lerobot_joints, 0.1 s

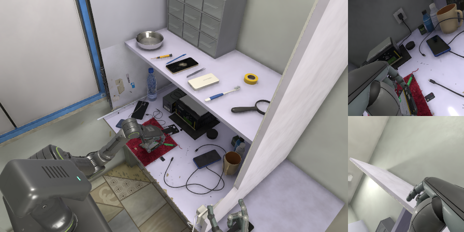R joints -6 6 135 106 -16 0, 477 -187 356, 35 82 46, 71 -55 43, 60, tips 18 3 148, 18 109 149, 8 52 88, -12 47 78, -26 47 71. L joints 17 24 132 19 -107 21, 549 320 99, 2 0 -100, -100 -3 -2, 45, tips 18 -14 148, 18 -98 149, 8 -54 74, -12 -51 67, -26 -50 61. Torso joints 680. Camera 116 -314 1131, 46 52 -72, 77 -63 3
{"right_j1.pos": -6.0, "right_j2.pos": 6.1, "right_j3.pos": 135.0, "right_j4.pos": 105.6, "right_j5.pos": -15.9, "right_j6.pos": 0.4, "right_grip.pos": 52, "right_thumb_x.pos": 17.7, "right_thumb_y.pos": 2.7, "right_thumb_z.pos": 147.9, "right_index_x.pos": 18.1, "right_index_y.pos": 108.6, "right_index_z.pos": 149.3, "right_middle_x.pos": 7.7, "right_middle_y.pos": 52.2, "right_middle_z.pos": 88.1, "right_ring_x.pos": -12.2, "right_ring_y.pos": 47.5, "right_ring_z.pos": 78.3, "right_little_x.pos": -25.7, "right_little_y.pos": 46.5, "right_little_z.pos": 70.6, "left_j1.pos": 16.5, "left_j2.pos": 23.8, "left_j3.pos": 131.7, "left_j4.pos": 19.3, "left_j5.pos": -107.2, "left_j6.pos": 20.8, "left_grip.pos": 39, "left_thumb_x.pos": 18.2, "left_thumb_y.pos": -13.9, "left_thumb_z.pos": 147.5, "left_index_x.pos": 18.3, "left_index_y.pos": -98.5, "left_index_z.pos": 148.8, "left_middle_x.pos": 7.8, "left_middle_y.pos": -54.0, "left_middle_z.pos": 74.4, "left_ring_x.pos": -12.3, "left_ring_y.pos": -51.0, "left_ring_z.pos": 66.9, "left_little_x.pos": -26.3, "left_little_y.pos": -49.9, "left_little_z.pos": 60.5, "t1.pos": 680.5}

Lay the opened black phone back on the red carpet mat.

{"right_j1.pos": -6.0, "right_j2.pos": 6.1, "right_j3.pos": 135.0, "right_j4.pos": 105.7, "right_j5.pos": -15.9, "right_j6.pos": 0.3, "right_grip.pos": 53, "right_thumb_x.pos": 17.8, "right_thumb_y.pos": 2.5, "right_thumb_z.pos": 147.9, "right_index_x.pos": 18.2, "right_index_y.pos": 108.2, "right_index_z.pos": 149.3, "right_middle_x.pos": 7.7, "right_middle_y.pos": 52.2, "right_middle_z.pos": 88.2, "right_ring_x.pos": -11.8, "right_ring_y.pos": 47.6, "right_ring_z.pos": 78.3, "right_little_x.pos": -25.2, "right_little_y.pos": 46.5, "right_little_z.pos": 70.0, "left_j1.pos": 13.9, "left_j2.pos": 17.2, "left_j3.pos": 129.9, "left_j4.pos": 12.6, "left_j5.pos": -104.1, "left_j6.pos": 15.3, "left_grip.pos": 25, "left_thumb_x.pos": 21.1, "left_thumb_y.pos": -56.8, "left_thumb_z.pos": 136.6, "left_index_x.pos": 22.5, "left_index_y.pos": -53.8, "left_index_z.pos": 137.7, "left_middle_x.pos": 7.8, "left_middle_y.pos": -53.2, "left_middle_z.pos": 75.1, "left_ring_x.pos": -12.5, "left_ring_y.pos": -51.3, "left_ring_z.pos": 66.8, "left_little_x.pos": -25.8, "left_little_y.pos": -49.9, "left_little_z.pos": 60.4, "t1.pos": 680.5}
